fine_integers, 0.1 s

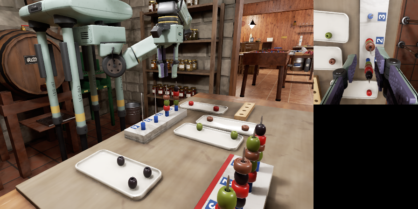R 590 -89 202, 0 0 -100, -100 -3 0, 30. Base. Camera 942 -661 291, -55 78 -29, 82 57 -3
59002,-8885,20180,22561,-21847,45,2959,0,0,0

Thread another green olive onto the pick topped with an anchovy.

61758,-9092,19049,22552,-21855,7,2780,2,1,0
